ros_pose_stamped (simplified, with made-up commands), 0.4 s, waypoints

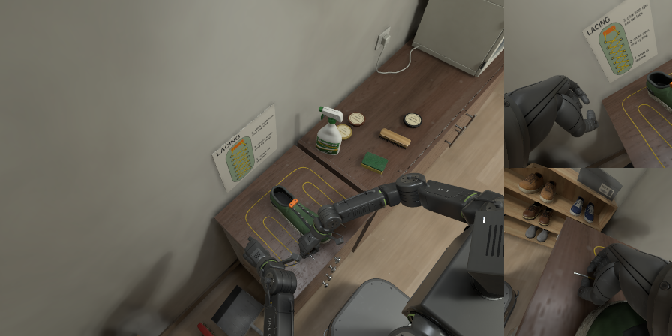R 436 84 1, -20 7 -98, 35 94 0, 5, tips 15 26 91, 15 52 91, 5 36 63, -8 34 55, -18 32 50. L 535 239 253, 28 -21 -94, -96 0 -28, 5, tips 14 -26 91, 15 -53 92, 5 -36 62, -8 -34 56, -18 -33 50. Base. Camera 256 398 1295, 41 -29 -86, -71 -70 -10
right_pose: {position: {x: 0.4362, y: 0.0843, z: 0.0005}, orientation: {x: -0.174, y: -0.979, z: -0.018, w: 0.104}}
right_gripper: {position: 0.0054}
right_thumb: {thumb_x: 0.0147, thumb_y: 0.0264, thumb_z: 0.0907}
right_index: {index_x: 0.0148, index_y: 0.0524, index_z: 0.0913}
right_middle: {middle_x: 0.0051, middle_y: 0.0365, middle_z: 0.0625}
right_ring: {ring_x: -0.0082, ring_y: 0.0341, ring_z: 0.0553}
right_little: {little_x: -0.0183, little_y: 0.0324, little_z: 0.0498}
left_pose: {position: {x: 0.5345, y: 0.2386, z: 0.2535}, orientation: {x: -0.686, y: 0.706, z: -0.174, w: 0.026}}
left_gripper: {position: 0.0054}
left_thumb: {thumb_x: 0.0144, thumb_y: -0.0265, thumb_z: 0.0905}
left_index: {index_x: 0.0151, index_y: -0.0526, index_z: 0.0915}
left_middle: {middle_x: 0.0053, middle_y: -0.0364, middle_z: 0.0623}
left_ring: {ring_x: -0.0080, ring_y: -0.0336, ring_z: 0.0559}
left_little: {little_x: -0.0175, little_y: -0.0328, little_z: 0.0501}
base: {forward: 0.0000, left: 0.0000, turn_left: 0.000}

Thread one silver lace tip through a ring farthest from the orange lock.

right_pose: {position: {x: 0.4358, y: 0.0843, z: -0.0027}, orientation: {x: -0.174, y: -0.979, z: -0.018, w: 0.104}}
right_gripper: {position: 0.0013}
right_thumb: {thumb_x: 0.0147, thumb_y: 0.0304, thumb_z: 0.0906}
right_index: {index_x: 0.0153, index_y: 0.0489, index_z: 0.0913}
right_middle: {middle_x: 0.0050, middle_y: 0.0364, middle_z: 0.0625}
right_ring: {ring_x: -0.0083, ring_y: 0.0336, ring_z: 0.0547}
right_little: {little_x: -0.0182, little_y: 0.0324, little_z: 0.0498}
left_pose: {position: {x: 0.5346, y: 0.2386, z: 0.2534}, orientation: {x: -0.686, y: 0.706, z: -0.174, w: 0.026}}
left_gripper: {position: 0.0050}
left_index: {index_x: 0.0151, index_y: -0.0527, index_z: 0.0915}
left_middle: {middle_x: 0.0052, middle_y: -0.0362, middle_z: 0.0624}
left_ring: {ring_x: -0.0080, ring_y: -0.0336, ring_z: 0.0561}
left_little: {little_x: -0.0173, little_y: -0.0327, little_z: 0.0501}
base: {forward: -0.0002, left: -0.0001, turn_left: 0.000}
